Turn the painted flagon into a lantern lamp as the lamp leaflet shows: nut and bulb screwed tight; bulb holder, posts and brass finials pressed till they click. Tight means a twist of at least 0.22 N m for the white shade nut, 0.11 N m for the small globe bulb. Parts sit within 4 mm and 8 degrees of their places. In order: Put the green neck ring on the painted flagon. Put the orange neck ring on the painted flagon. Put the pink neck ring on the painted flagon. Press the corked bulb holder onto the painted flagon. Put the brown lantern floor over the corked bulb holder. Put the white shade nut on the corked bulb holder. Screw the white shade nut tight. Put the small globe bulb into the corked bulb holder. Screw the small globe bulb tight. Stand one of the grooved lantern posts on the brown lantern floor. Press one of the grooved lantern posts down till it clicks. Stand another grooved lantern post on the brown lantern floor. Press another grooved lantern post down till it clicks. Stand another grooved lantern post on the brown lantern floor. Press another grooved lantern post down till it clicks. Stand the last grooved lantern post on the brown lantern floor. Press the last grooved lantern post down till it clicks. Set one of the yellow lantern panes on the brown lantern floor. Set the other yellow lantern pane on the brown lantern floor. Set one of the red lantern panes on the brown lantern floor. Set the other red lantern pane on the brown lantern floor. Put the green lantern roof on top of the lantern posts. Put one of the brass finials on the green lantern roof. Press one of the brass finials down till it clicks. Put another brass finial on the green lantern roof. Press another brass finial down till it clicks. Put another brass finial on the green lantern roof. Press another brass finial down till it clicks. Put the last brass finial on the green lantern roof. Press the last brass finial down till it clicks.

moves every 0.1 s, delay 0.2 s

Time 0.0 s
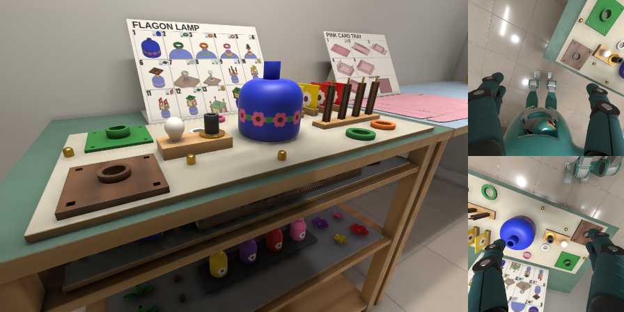C524 R514474341501600500436500423126t500425646i512574647m488574647e584441337 L438458287500600501564500577126t500575645i512426647m488426647e408421221 E450524

hold
E509499
E533495
E566491
E599486
E621483
E630482
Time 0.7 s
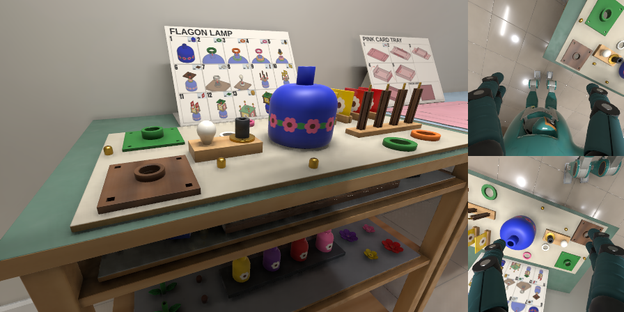C523 R532474337501600500425500434126t500425646i512574647m488574647e601441321 L448459296500600501576500566126t500575645i512426647m488426647e408421237 E459523

E623483
E601486
E567491
hold
hold
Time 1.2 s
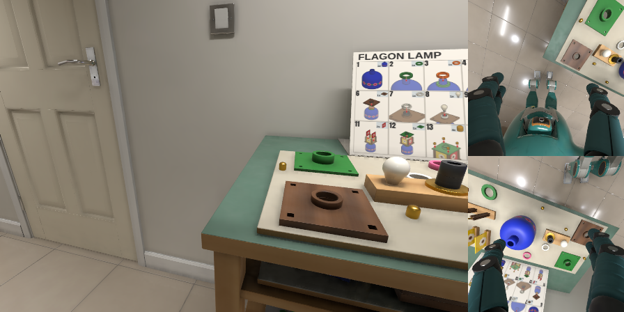C518 R590476297500600499400500492126t500425646i512574647m488574647e636443245 L498461315500600501600500508126t500575645i512426647m488426647e431423290 E495518

hold
hold
hold
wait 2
R500496500e500498500 L500496499e501500501
R500488499501500500500e500491499 L500487499501500500500e502498502
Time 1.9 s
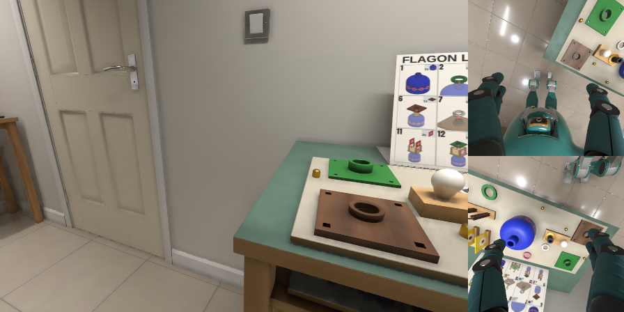C517 R596476290500600499400500500126t500425646i512574647m488574647e637443234 L505461315500600501600500500126t500575645i512426647m488426647e436423296 E500517

R500479499e500483498 L500478499e504492501
R500473499501500500500e499477498 L500472498501500500500e505487499
R500476499e498475497 L500476499e504485497
R500479499e498474495 L500480499e503485496
R500481500e498473494 L500481500e502485495
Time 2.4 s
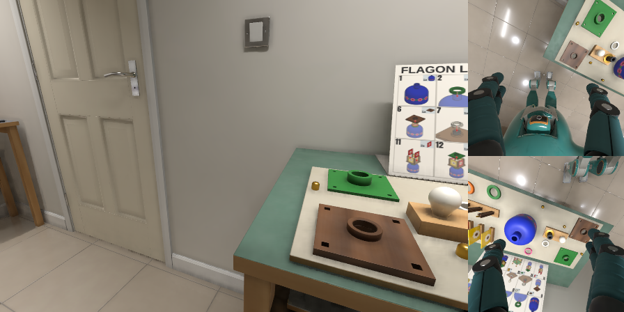C517 R596474289500600501400500500126t500425646i512574647m488574647e637445232 L505458313501600502600499500126t500575645i512426647m488426647e438428295 E500517

R500483501e497471492 L500483500e502484494
R500486501e496468491 L500487501e502486494
R500492502499500500500e495467491 L500494502499500500500e502490494
R500501502e494477493 L500503503498500500500e500500499
Re496491497 L500506503
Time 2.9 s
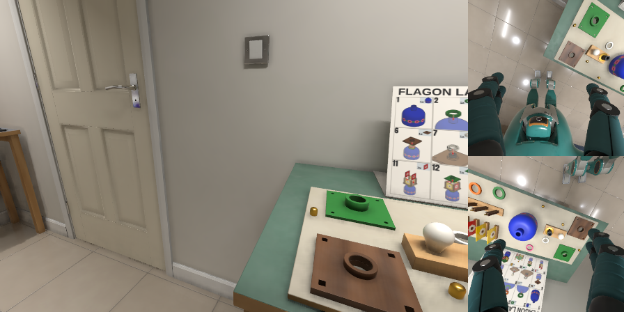C517 R596478287500600501400500500126t500425646i512574647m488574647e635443227 L505463311500600502600500500126t500575645i512426647m488426647e439433290 E500517

hold
R500498500500500500500
hold
hold
L500499500 B500497498
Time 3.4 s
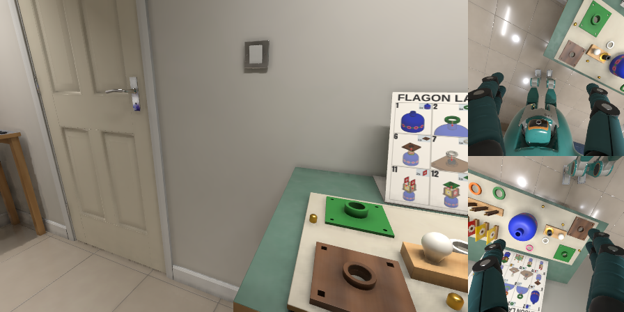C517 R596481287500600499400500500126t500425646i512574647m488574647e634439225 L505467312500600500600500500126t500575645i512426647m488426647e440436290 E500517

B500494495
B501490492
B501486490
B501481487
B501478485
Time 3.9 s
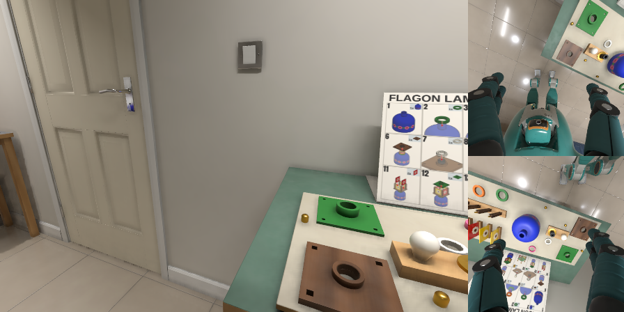C517 R596481287501600499400501500126t500425646i512574647m488574647e633439226 L505466312500600500600500500126t500575645i512426647m488426647e439436290 E500517

B502475482
B502472480
B502470478
B501468477
B501465475
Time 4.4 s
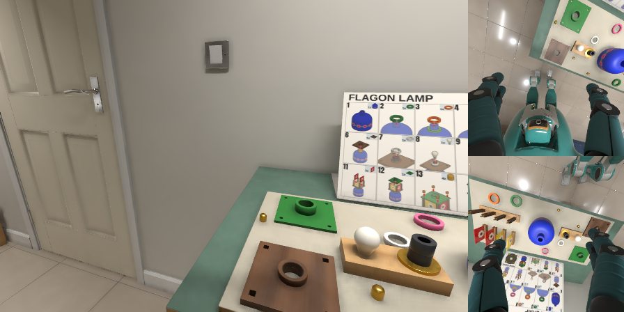C517 R596481287501600499400501500126t500425646i512574647m488574647e632439226 L505466312500600500600500500126t500575645i512426647m488426647e437436289 E500517

B502463474
B502463473
B502462472
B502461472
B502461472
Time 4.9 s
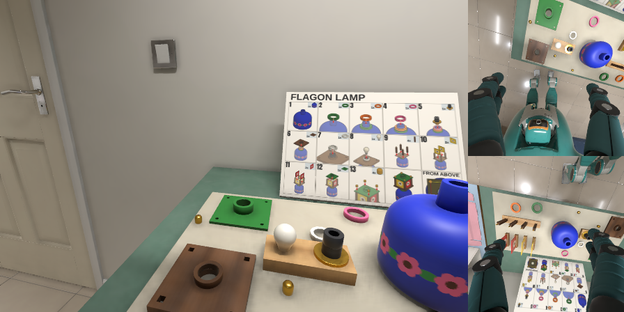C517 R596482287500600499400500500126t500425646i512574647m488574647e631439226 L505466312500600500600500500126t500575645i512426647m488426647e437436289 E500517

B501462473
B501463473
B502465474
B502467476
B502468477
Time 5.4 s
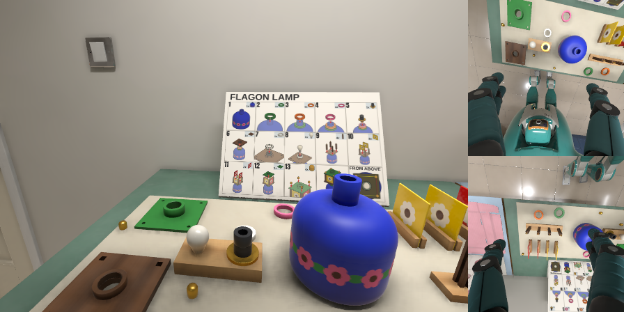C517 R596481287500600499400500500126t500425646i512574647m488574647e631439227 L505466312500600500600500500126t500575645i512426647m488426647e437436289 E500517

R500500500 B501470478
B501473481
B501476483
B502480485
B501484488
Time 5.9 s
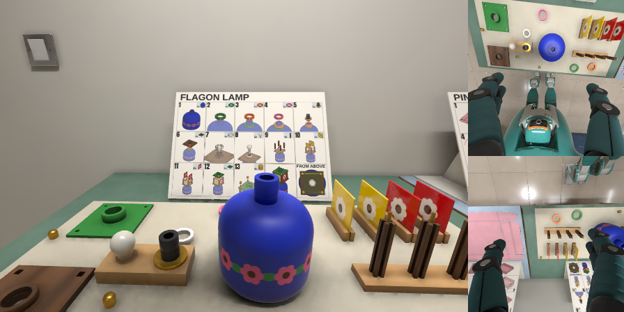C517 R596482287500600499400500500126t500425646i512574647m488574647e632439226 L505466312500600500600500500126t500575645i512426647m488426647e438436289 E500517

B501487491
B501490493
B500494496
hold
hold
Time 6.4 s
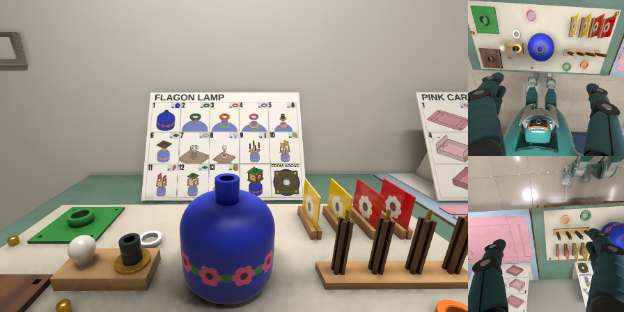C517 R596482287500600499400500500126t500425646i512574647m488574647e633439226 L505466312500600501600500500126t500575645i512426647m488426647e439436290 E500517

hold
hold
hold
hold
hold
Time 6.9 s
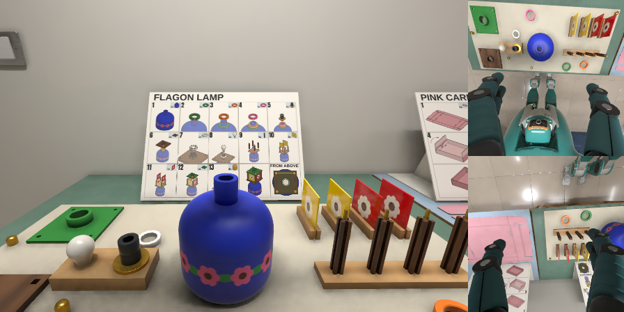C517 R596481287500600499400500500126t500425646i512574647m488574647e634439225 L505466312500600500600500500126t500575645i512426647m488426647e440436290 E500517

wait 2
R501501500
R502501500500501500500
R503502500501502501500
R504502501501503501500
R505503501501503502500
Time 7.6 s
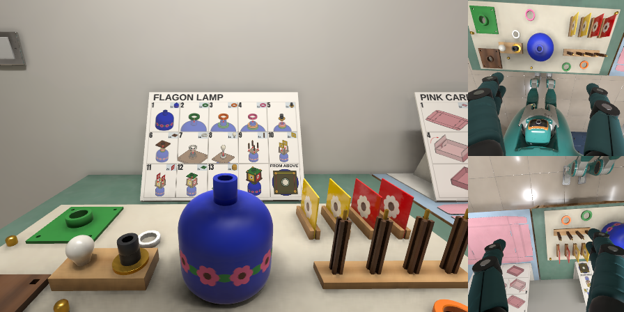C517 R596482287500600499400500500126t500425646i512574647m488574647e634439225 L505466312500600500600500500126t500575645i512426647m488426647e440436290 E500517

R505504501501504502500
R505506502501504502500
R505507502501504502500
R505508503501504503500
R504508503500504503500e506511500
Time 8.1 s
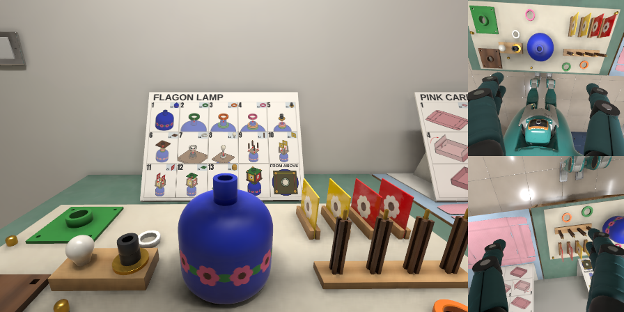C517 R598484288497600501400497506126t500425646i512574647m488574647e636443224 L505466312500600501600500500126t500575645i512426647m488426647e440436290 E500517

R502510504500504503500e506515503
R500511506501504504500e506518505
R497513507500504505500e505517506
R495514507500503504500e503515508
R493513508500502504500e503516509
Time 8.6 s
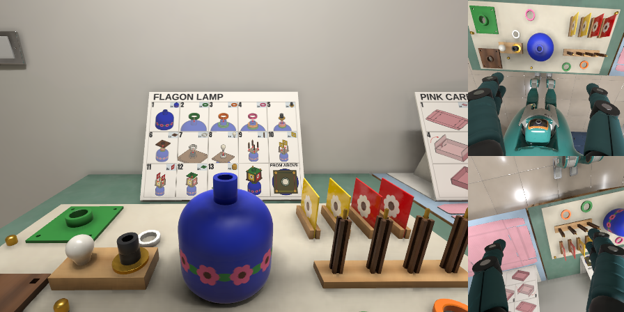C517 R600488290491600503401491514126t500425646i512574647m488574647e638449224 L505466312500600501600500500126t500575645i512426647m488426647e440435290 E500517

R490512510500501504500e501515514
R487513511499500503500e500513516
R484514511499500503500e499513517
R482511512499499503500e498510518
R480511511499498502500e497508520
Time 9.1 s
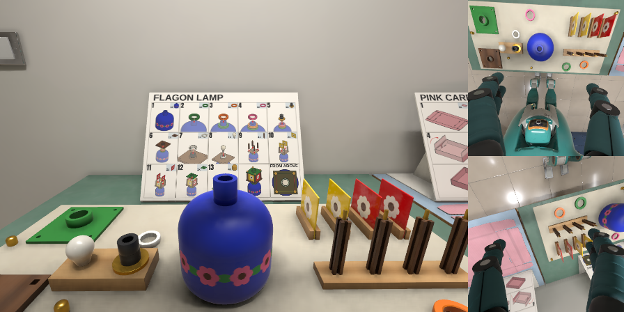C517 R595496295484599502403484517126t500425646i512574647m488574647e639457230 L505466312500600500600500500126t500575645i512426647m488426647e440436290 E500517

R478509511500497501500e494506522
R477509510499497500500e493504523
R476505511500497499500e491500524
R476507509499496498500e491499523
R477505508500496498500e490497522
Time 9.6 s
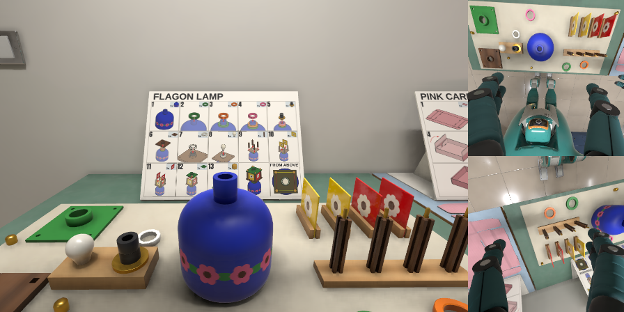C517 R584501301482598500403482514126t500425646i512574647m488574647e637461242 L505466312500600501600500500126t500575645i512426647m488426647e440435290 E500517

R479503508500496497500e490495520
R480503506500496497500e489492519
R482501506501496496500e489489517
R483502505501497496500e489493517
R485500504501497496500e489491515
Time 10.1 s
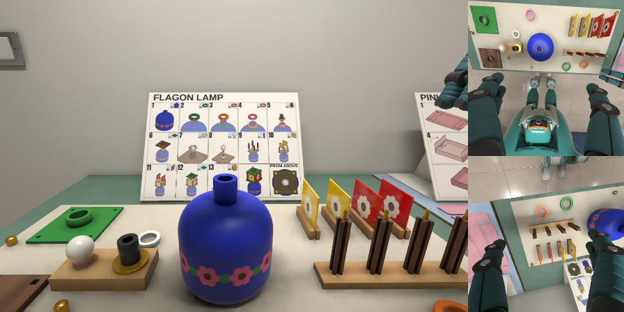C517 R572504305487599498401487507126t500425646i512574647m488574647e631460254 L505466312500600501600500500126t500575645i512426647m488426647e440436290 E500517

R487499503501497496500e490489512
R490499503501498496500e491490510
R492499503501498496500e492492509
R493500502501498497500e493492507
R494499501501499498500e494492505
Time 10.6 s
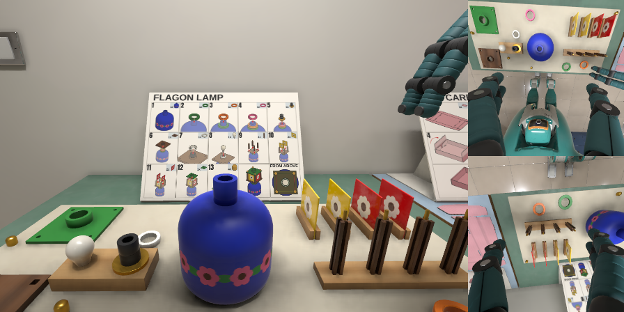C517 R565504307495600499400495501126t500425646i512574647m488574647e625455261 L505466312500600501600500500126t500575645i512426647m488426647e440436290 E500517

R496499501501499498500e495494504
hold
R499500500500500499500
hold
hold
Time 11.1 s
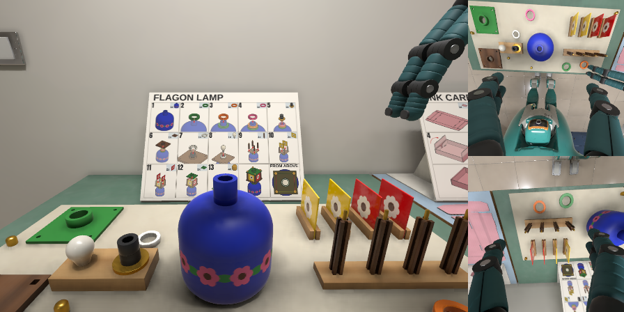C517 R562504308500600500400500499126t500425646i512574647m488574647e623451264 L505466312500600501600500500126t500575645i512426647m488426647e440436290 E500517

R496506498t500502500i500498500m500498500 L491504503t500497500i500503500m500503500e491498499
R492515495t500511500i500489500m500489500 L479510507t500489500i500511500m500511500e477495496
R486529491t500512500i500488500m500488500 L466521511t500488500i500512500m500512500e464497494
R481541489t500511500i500489500m500489500 L457529514t500489500i500511500m500511500e457507495
R480550487t500508499i500490499m500490499 L451537515t500492500i500511500m500511500e455519497
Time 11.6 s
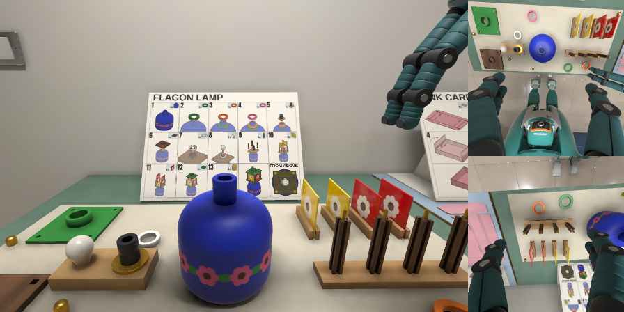C517 R561507307500600500400500499125t500428646i512570647m488570647e622452265 L501468313500600501600500500124t500571646i512430647m488430647e435435289 E500517

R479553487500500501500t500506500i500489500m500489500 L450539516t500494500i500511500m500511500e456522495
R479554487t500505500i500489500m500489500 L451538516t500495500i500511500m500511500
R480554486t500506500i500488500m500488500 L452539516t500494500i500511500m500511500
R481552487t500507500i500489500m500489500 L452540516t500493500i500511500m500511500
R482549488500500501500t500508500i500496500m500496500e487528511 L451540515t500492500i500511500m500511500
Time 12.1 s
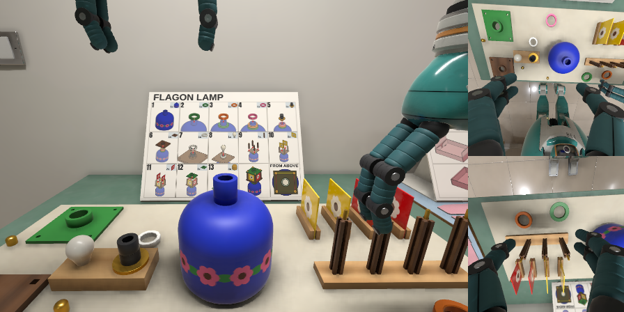C517 R550533300500600500400500499093t500442646i512552647m488552647e618464272 L476487321500600501600500500092t500557646i512448647m488448647e412443286 E500517

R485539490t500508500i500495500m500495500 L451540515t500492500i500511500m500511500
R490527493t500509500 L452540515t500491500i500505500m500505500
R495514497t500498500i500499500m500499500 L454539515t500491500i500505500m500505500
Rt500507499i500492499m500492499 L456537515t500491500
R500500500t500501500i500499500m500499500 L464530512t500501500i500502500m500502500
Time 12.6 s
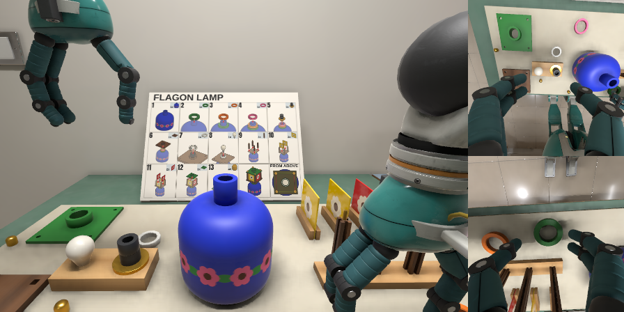C517 R541556294499600500400499499072t500453646i512542647m488542647e612478277 L450509330500600500600500500067t500547646i512463647m488463647e395455279 E500517

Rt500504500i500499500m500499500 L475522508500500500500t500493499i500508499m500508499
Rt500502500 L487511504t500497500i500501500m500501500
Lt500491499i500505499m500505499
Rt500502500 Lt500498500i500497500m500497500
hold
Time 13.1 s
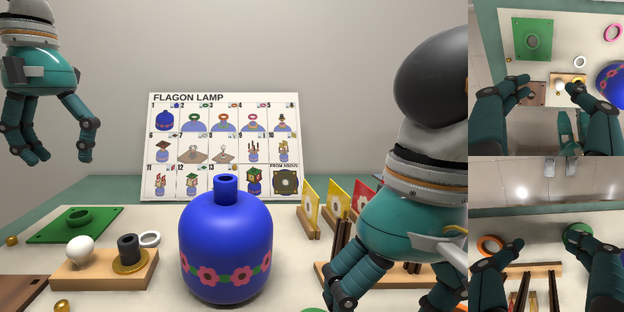C517 R541557294499600500400499499066t500457646i512539647m488539647e612479278 L433523335500600500600500500053t500538646i512468647m488468647e389461275 E500517

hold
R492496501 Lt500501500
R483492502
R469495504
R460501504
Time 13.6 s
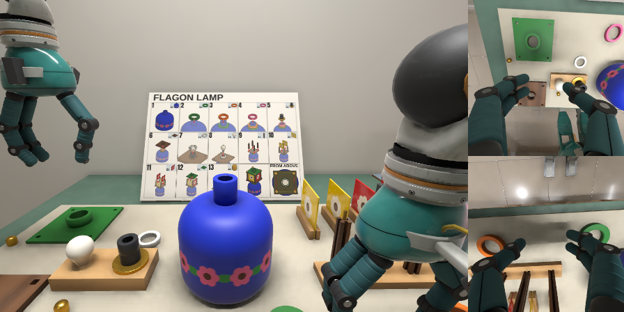C517 R540557294499600500400499499064t500459646i512540647m488540647e611479278 L433523335500600500600500500053t500535646i512466646m488466646e389461275 E500517

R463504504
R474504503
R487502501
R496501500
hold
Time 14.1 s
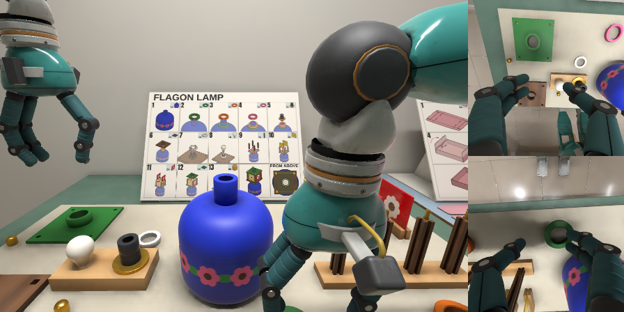C517 R523557296499600500400499499064t500459646i512540647m488540647e596483287 L433523335500600500600500500053t500536646i512465646m488465646e389461275 E500517

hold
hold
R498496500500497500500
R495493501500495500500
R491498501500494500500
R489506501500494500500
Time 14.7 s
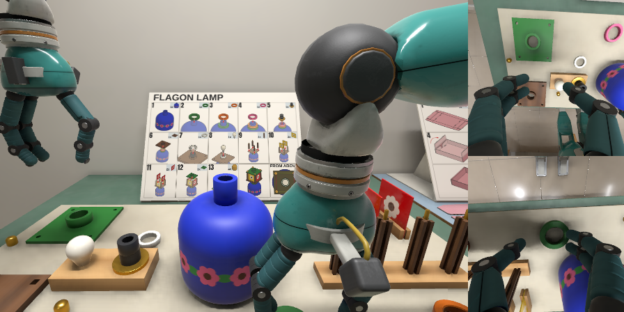C517 R522556296499600500400499498064t500459646i512540647m488540647e595483287 L433523335500600500600500500053t500536646i512465646m488465646e389461275 E500517

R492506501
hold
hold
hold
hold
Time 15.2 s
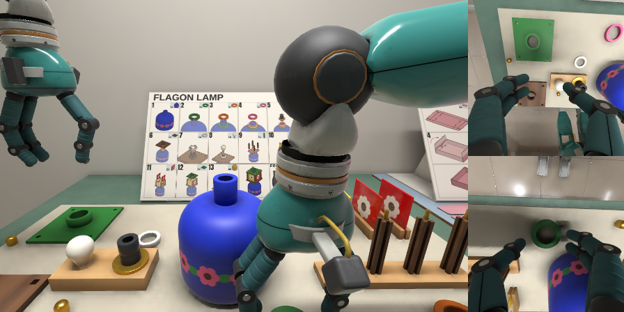C517 R518557297499600500401499490064t500459646i512540647m488540647e591484289 L433523335500600500600500500053t500536646i512465646m488465646e389461275 E500517

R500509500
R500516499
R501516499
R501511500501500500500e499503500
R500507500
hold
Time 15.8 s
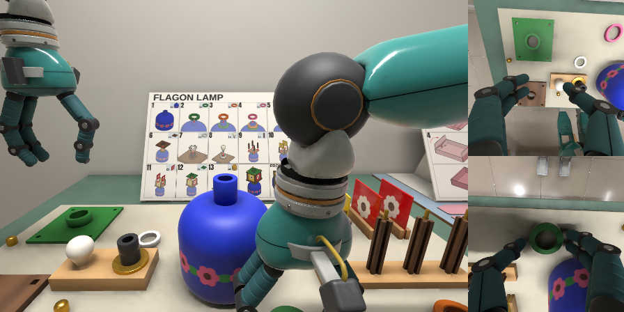C517 R518562297499600500400499490064t500459646i512540647m488540647e591487288 L433523335500600500600500500053t500536646i512465646m488465646e389461275 E500517

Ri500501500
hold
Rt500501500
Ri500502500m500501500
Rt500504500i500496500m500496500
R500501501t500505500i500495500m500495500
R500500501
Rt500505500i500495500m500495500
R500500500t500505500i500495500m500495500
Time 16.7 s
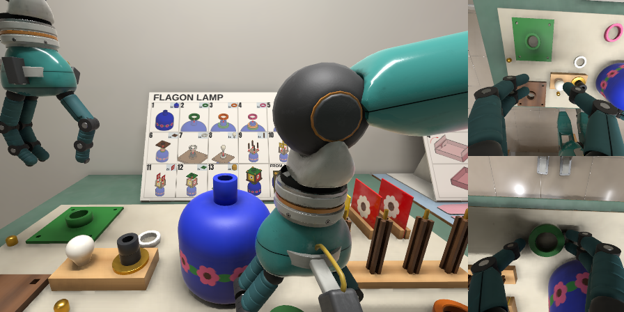C517 R518563297499600500400499490062t500459646i512538646m488538647e591487289 L433523335500600500600500500053t500536646i512465646m488465646e389461275 E500517

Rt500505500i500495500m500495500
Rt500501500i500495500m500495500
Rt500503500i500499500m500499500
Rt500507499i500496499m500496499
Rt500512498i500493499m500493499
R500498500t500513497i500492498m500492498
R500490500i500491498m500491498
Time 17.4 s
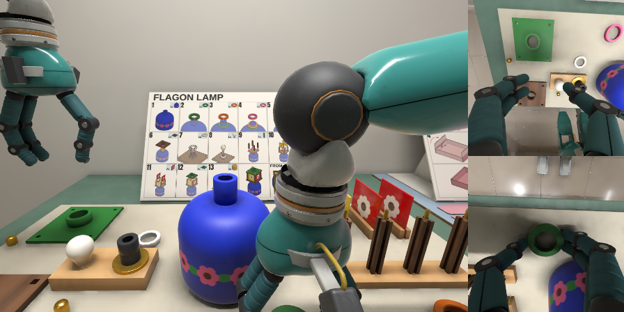C517 R518563297499600500400499490052t500463646i512532647m488532647e591487289 L433523335500600500600500500053t500536646i512465646m488465646e389461275 E500517

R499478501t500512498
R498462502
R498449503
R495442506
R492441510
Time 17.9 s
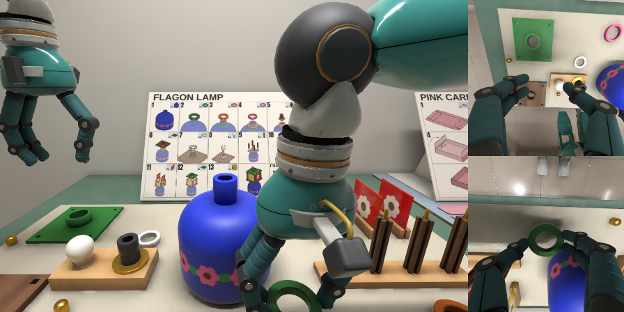C517 R517550297499600501400499490050t500465645i512532646m488532647e591482289 L433523335500600500600500500053t500536646i512465646m488465646e389461275 E500517

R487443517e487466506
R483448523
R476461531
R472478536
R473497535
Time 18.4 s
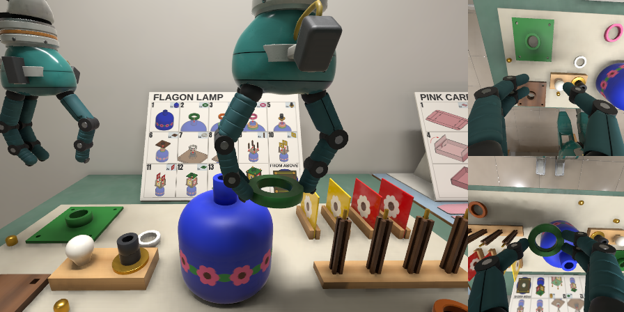C517 R511521306499600501401499490050t500465645i512532646m488532647e587464292 L433523335500600500600500500053t500536646i512465646m488465646e389461275 E500517

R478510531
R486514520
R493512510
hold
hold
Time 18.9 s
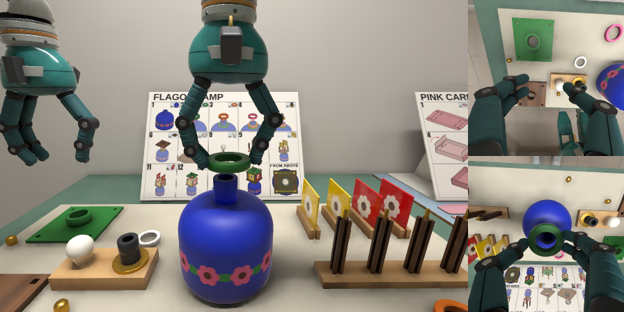C517 R500521321499600500401499490050t500465645i512532646m488532646e571464296 L433523335500600500600500500053t500536646i512465646m488465646e389461275 E500517

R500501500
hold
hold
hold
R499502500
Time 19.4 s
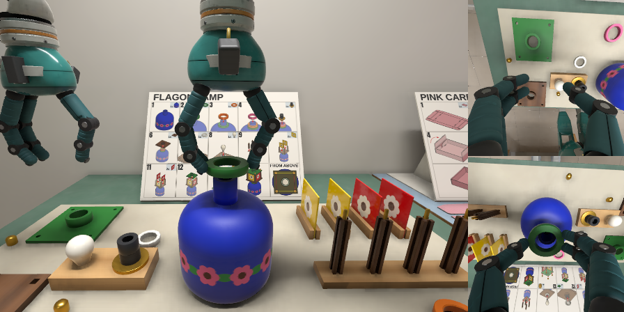C517 R499522322499600500401499490050t500465645i512532646m488532646e570465296 L433523335500600500600500500053t500536646i512465646m488465646e389461275 E500517

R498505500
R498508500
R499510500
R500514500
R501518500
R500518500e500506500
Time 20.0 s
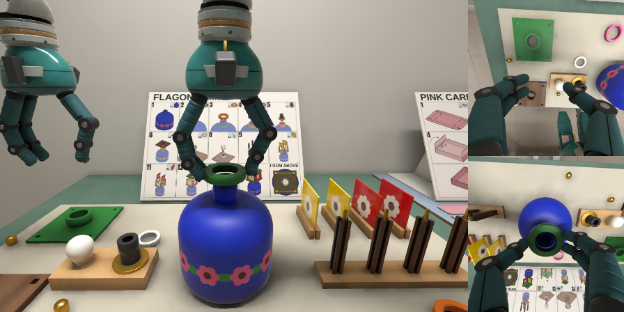C517 R499526322499600500401499490050t500465645i512532646m488532646e569467296 L433523335500600500600500500053t500536646i512465646m488465646e389461275 E500517

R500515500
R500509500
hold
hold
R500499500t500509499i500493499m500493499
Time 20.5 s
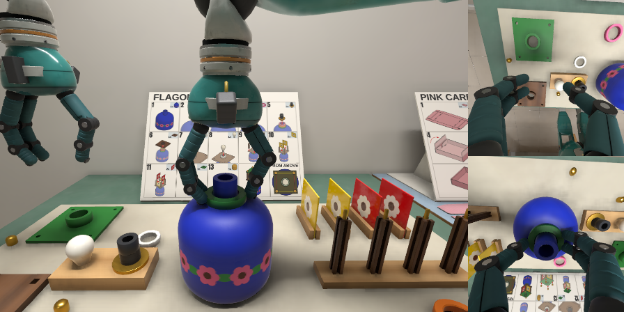C517 R499534322499600500401499490050t500465645i512532646m488532646e569471296 L433523335500600500600500500053t500536646i512465646m488465646e389461275 E500517

Rt500503500i500498500m500498500
Rt500499500i500501500m500501500
R500497500t500498500i500502500m500502500
R500490500t500497500i500503500m500503500
R501481500t500496500i500504500m500504500
R507472498t500496500i500505500m500506500
R515467495t500498500
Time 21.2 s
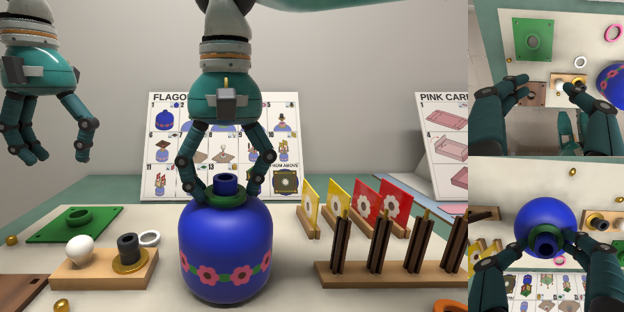C517 R499532321499600500401499490055t500462646i512534647m488534647e569470296 L433523335500600500600500500053t500536646i512465646m488465646e389461275 E500517

R528475491i500503500
R541489487
R550504484e550499485
R554515483e552503481
R553523483e550507478
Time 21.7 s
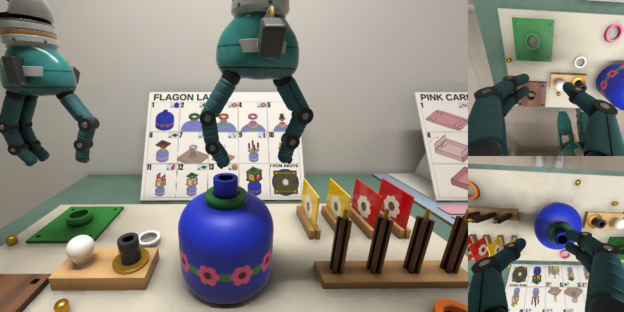C517 R510519318499600501401499490063t500459646i512539647m488539647e582464293 L433523335500600500600500500053t500536646i512465646m488465646e389461275 E500517

R552528483
R551530484
R550532485
R548534485
R547536485
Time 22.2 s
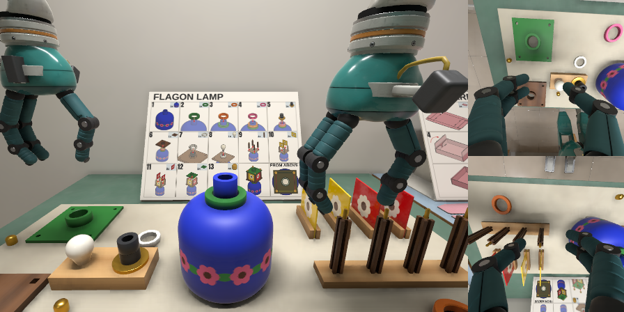C517 R539531309499600501401499490063t500459646i512539647m488540647e609467281 L433523335500600500600500500053t500536646i512465646m488465646e388461275 E500517

R545536486
R541535487
R531530490
R519522494e507501489
R509511497
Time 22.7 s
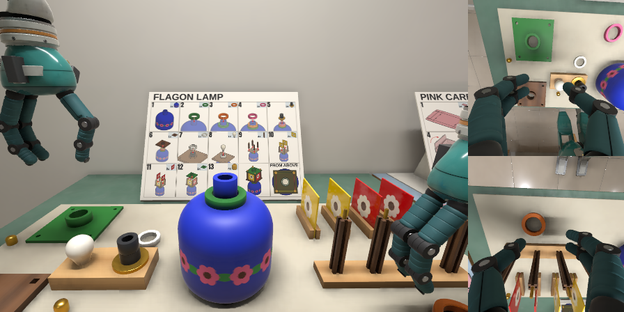C517 R564550301499600500401499490063t500459646i512539647m488540647e626472263 L433523335500600500600500500053t500536646i512465646m488465646e388461275 E500517

R503503499
hold
hold
R500500500
hold
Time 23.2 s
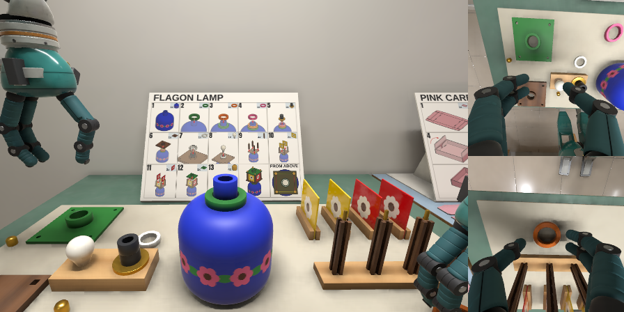C517 R569557299499600500400499490063t500459646i512539647m488540647e628472260 L433523335500600500600500500053t500536646i512465646m488465646e389461275 E500517

hold
R499508501499500499500t500502500i500498500m500498500
R499516501t500506500i500496500m500495500
R499517500t500502500i500498500m500498500
R499511500t500506499i500495499m500495499
R500505500t500499500i500501500m500501500
R500502500
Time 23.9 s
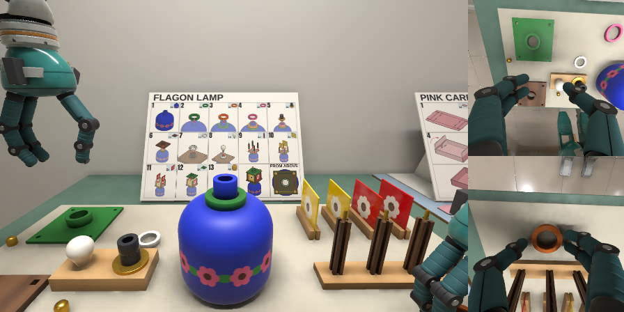C517 R569562299500600499400500490057t500462646i512537647m488537647e627476262 L433523335500600500600500500053t500536646i512465646m488465646e389461275 E500517

hold
Rt500498500
Rt500498500m500502500
hold
Rt500504500i500496500m500496500
R500500500t500505500i500495500
R500499500
R500500500t500505500i500495500m500495500
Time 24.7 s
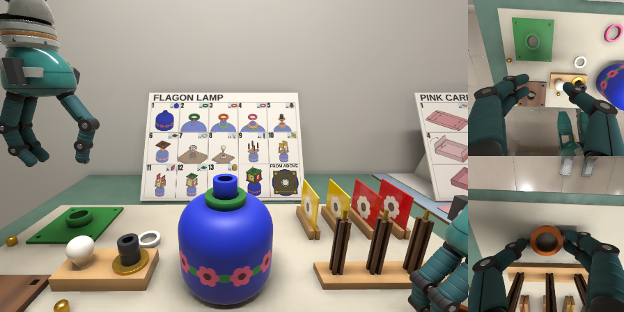C517 R568563299499600500400499490058t500461646i512537646m488537646e627476262 L433523335500600500600500500053t500536646i512465646m488465646e389461275 E500517

Rt500505500i500495500m500495500
Rt500505500i500495500m500495500
Rt500501500i500499500m500499500
Rt500505498i500497499m500497499
Rt500510498i500494499m500494499
Rt500512497i500492498m500492498
